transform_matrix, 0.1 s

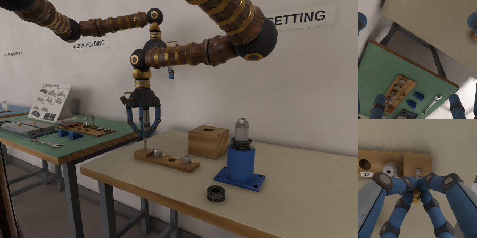R 442 155 106, 0 0 -100, 47 88 0, 5, tips 0 -13 177, 12 0 176, 0 12 176, -13 0 176. L 671 345 329, 0 0 -100, 0 -100 0, 195, tips 0 110 179, 110 0 179, 0 -110 179, -110 0 179. Camera -46 -514 336, 70 68 -21, 70 -72 -1
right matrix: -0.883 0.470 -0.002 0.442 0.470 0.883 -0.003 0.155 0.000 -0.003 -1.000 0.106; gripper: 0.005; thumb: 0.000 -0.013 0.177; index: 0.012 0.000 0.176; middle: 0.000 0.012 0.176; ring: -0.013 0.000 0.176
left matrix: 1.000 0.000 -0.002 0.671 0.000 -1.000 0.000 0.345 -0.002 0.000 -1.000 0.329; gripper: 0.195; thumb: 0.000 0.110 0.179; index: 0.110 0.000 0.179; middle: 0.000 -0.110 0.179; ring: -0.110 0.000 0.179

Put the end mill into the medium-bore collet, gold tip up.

right matrix: -0.910 0.415 -0.001 0.446 0.415 0.910 -0.003 0.143 0.000 -0.003 -1.000 0.153; gripper: 0.000; thumb: 0.000 0.005 0.165; index: -0.014 0.000 0.158; middle: 0.000 -0.014 0.157; ring: 0.013 0.000 0.157
left matrix: 1.000 0.000 -0.001 0.671 0.000 -1.000 0.001 0.345 -0.001 -0.001 -1.000 0.329
